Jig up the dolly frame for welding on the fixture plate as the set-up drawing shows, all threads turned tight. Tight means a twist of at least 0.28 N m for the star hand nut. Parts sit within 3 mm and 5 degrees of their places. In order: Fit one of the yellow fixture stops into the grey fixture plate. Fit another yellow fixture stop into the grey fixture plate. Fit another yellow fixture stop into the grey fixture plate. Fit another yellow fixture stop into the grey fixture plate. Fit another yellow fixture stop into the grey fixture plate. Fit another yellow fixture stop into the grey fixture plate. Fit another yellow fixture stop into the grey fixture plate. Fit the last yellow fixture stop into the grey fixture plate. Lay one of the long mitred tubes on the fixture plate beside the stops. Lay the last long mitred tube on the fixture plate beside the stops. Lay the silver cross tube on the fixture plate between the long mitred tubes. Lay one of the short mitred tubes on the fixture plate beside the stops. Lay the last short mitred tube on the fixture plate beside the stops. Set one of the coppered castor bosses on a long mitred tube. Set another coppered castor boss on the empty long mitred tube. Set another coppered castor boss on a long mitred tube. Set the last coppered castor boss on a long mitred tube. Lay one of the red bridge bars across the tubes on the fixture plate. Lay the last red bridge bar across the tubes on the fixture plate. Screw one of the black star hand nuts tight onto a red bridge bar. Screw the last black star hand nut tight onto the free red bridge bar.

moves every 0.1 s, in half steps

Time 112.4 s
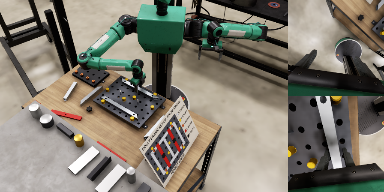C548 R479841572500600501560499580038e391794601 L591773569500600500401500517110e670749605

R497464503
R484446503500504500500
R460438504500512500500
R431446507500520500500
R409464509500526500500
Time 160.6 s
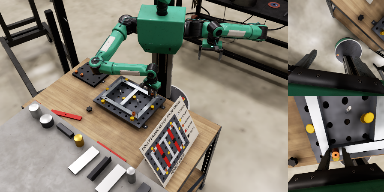C548 R502835554500600500420500560034e414790583 L591773569500600500401500517110e670749605

R494464505
R473454514
R441462532
R417476544
R408486549
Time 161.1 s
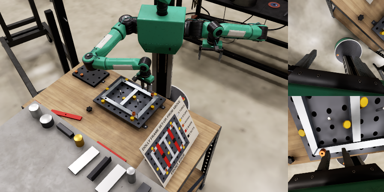C548 R489826561500600499420501560034e404785588 L591772569500600500401500517110e670749605

R408494549501500502508
R408498549
R409498550
R405498551
R405500551
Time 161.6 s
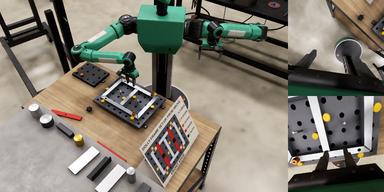C548 R464826574500600499420500560042e382784608 L591773569500600500401500517110e670749605

R407500550
R407498550
R408500549
R408500549
R407498550
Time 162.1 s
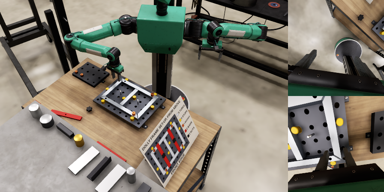C548 R438826587500600499420500560042e365781638 L591772569500600500401500517110e670749605

R407498550
R408500549
R408500549502500499500
R408500549
R408498546
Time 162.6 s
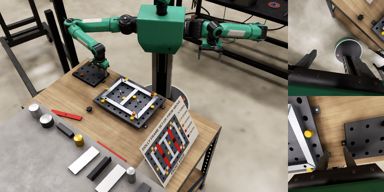C548 R413826600501600500420501560042e360773673 L591772569500600500401500517110e670749605

R405498548
R408498549
R408500549
R410504547e524476584
R407506547e525486575
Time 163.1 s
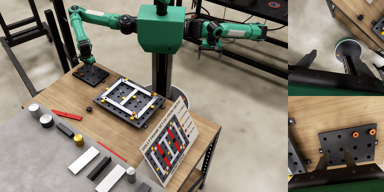C548 R388827613501600500420501560042e365764701 L591772569500600500401500517110e670749605

R407508547e526484567
R410512547e524480552
R412522548e522484544
R416532545e518486532
R429544537e511490520
